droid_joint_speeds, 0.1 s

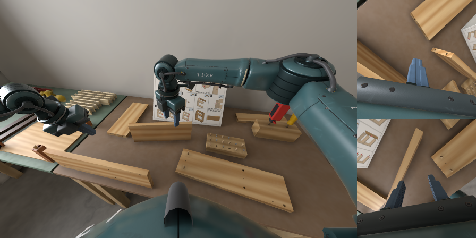R joints 100 7 -96 81 -84 87 -59, 475 28 184, 7 -2 -100, -74 -67 -4, 52. L joints 88 84 -88 119 -92 69 -118, 427 342 161, 32 -18 -93, 39 -87 30, 0. Torso joints 359. Base. Head 0 42. Camera 113 0 513, 74 0 -67, 0 -100 0

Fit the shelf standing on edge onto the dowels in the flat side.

[-0.11, -0.36, -0.04, -0.65, 0.06, 0.00, 0.72, 0.53, 0.00, 0.00, 0.00, 0.00, 0.00, 0.00, 0.01, 1.00, 0.000, 0.000, 0.000, 0.00, 0.00, 0.00]
